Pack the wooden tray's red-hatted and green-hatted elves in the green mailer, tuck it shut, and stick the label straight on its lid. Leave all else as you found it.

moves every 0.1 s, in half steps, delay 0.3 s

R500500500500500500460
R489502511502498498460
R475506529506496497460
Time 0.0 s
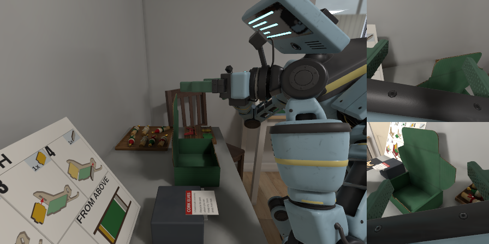C520 R526541450429507430429485569110e601595524 L504519362413507549550506587110e559586306

R459510551509492493460
R449514572515490488460
R449514586516492484464
R454512592516494480500
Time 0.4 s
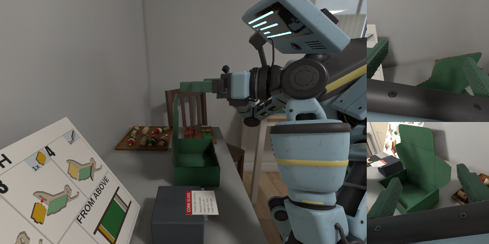C520 R523542455431511428427484567074e601593527 L504519362413507549550506587110e559586306

R460510595518496476500
R464510598517498474500
R469510600517502472500
R471508600517504470500
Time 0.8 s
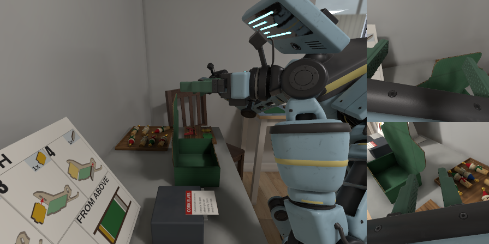C520 R512544474439528426421487561031e600582535 L504519362413507549550506587110e559586306

R477506585515502474500
R485506564512502481500
R490506537507502489500
R496502515504502496500
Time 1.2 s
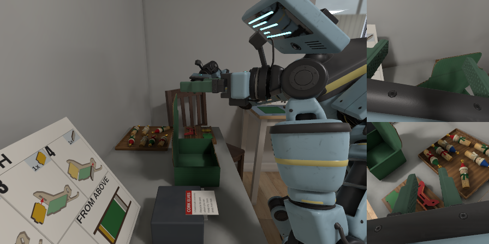C520 R505546496447549431420497560031e595569541 L504519362413507549550506587110e559586306

hold
R500500500
hold
R490508497500502498500
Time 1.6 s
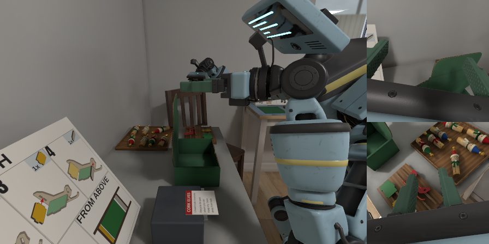C520 R504547503450556434420500560031e592563541 L504519362413507549550506587110e559586306

R473520495501504494500
R457538491503506490500
R442552488505508487500
R436564489509508487500
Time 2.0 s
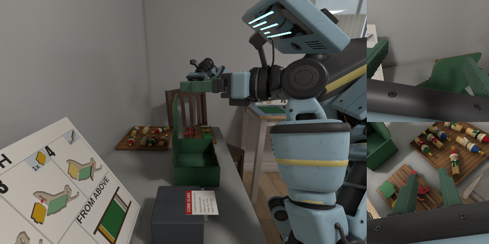C520 R502548502450557435421501561031e592563541 L504518362413507549550506587110e559586306

R437568491511508491500
R441570494512510495500
R445572498512510497500
R456562501510508499500
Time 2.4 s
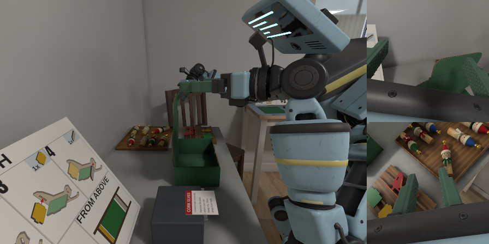C520 R489560500453564440425505565031e583564536 L504519362413507549550506587110e559586306

R468548501508506501500e488516481
R482528500506504501500
R494510501
hold
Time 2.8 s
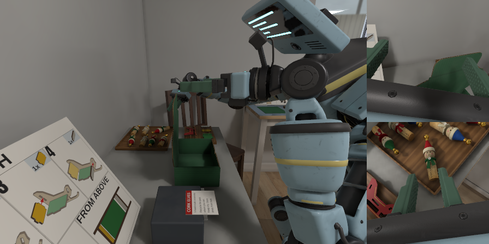C520 R479575499451570448429502570031e577566530 L504519362413507549550506587110e559586306

hold
R500504498
R495518492500498502500
R492534483
R487554475500498500500
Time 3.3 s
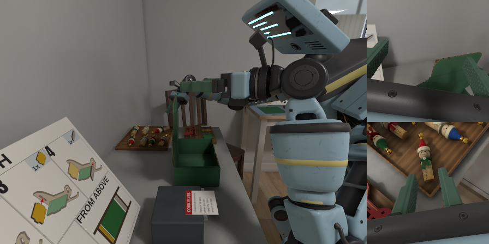C520 R477577500450571450430500571031e576567528 L504519362413507549550506587110e559586306

R481564470500498500500
R477562470500498500500
R479552474
R484540480
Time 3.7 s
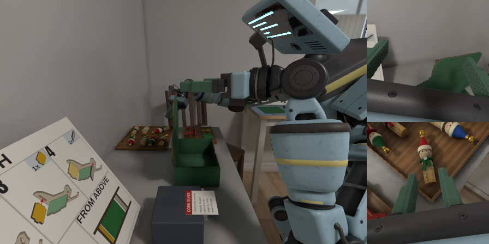C520 R475585496450570449429500570031e576570526 L504519362413507549550506587110e559586306

R489530487
R493516495
hold
R500508500
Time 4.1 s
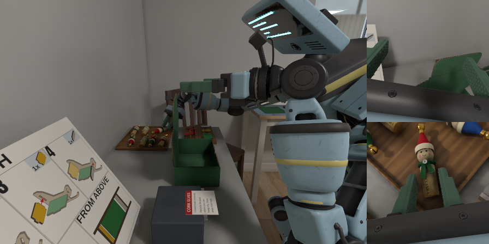C520 R471596490451570449428500569031e573574521 L504519362413507549550506587110e559586306

hold
R500508500502500500484
hold
R500506502
R500506502
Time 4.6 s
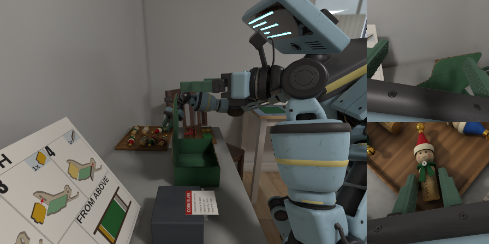C520 R470598490450570449428500569031e573574520 L504519362413507549550506587110e559586306

R500502502
R502482504
R507456507500500496500
R515434504499504490500
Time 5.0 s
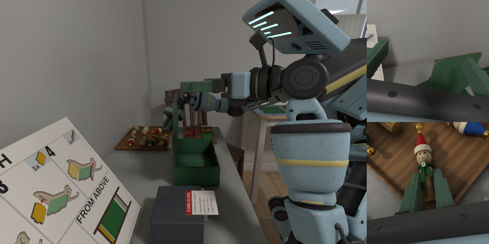C520 R470598489450570449428499569018e573574520 L504519362413507549550506587110e559586306

R526428497498510482500
R544432483497514474500
R561440469495516470500
R570446458497516472500e505490510
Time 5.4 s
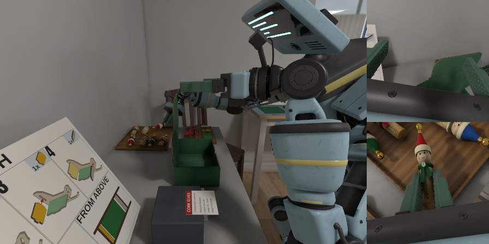C520 R472589490452572449429502570017e572570522 L504519362413507549550506587110e559586306

R575450452497514474500
R577454445497514476500
R576458441500512478500
R574462436500512480500
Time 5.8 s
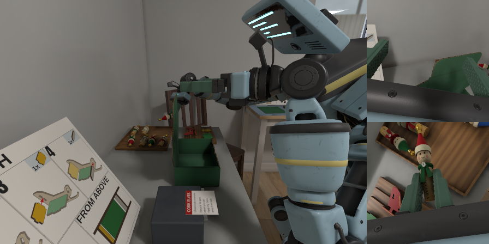C520 R484575484462579453440517578017e573566525 L504519362413507549550506586110e559586306

R571466430500514482500
R566470424500514484500e483476492
R560474421502514486500e477466490
R553482416505516487500e472460485
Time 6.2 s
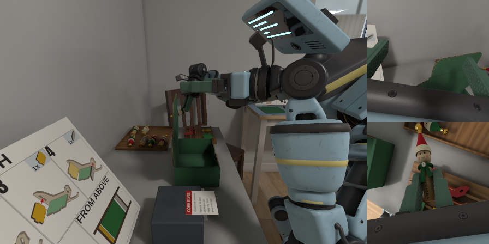C520 R500566472470584456452527584017e572564526 L504519362413507549550506587110e559586306

R544490409505518491500e464466468
R532496406508518497500e459466456
R524504403510520503500e454462447
R514512404511522509500e455472436
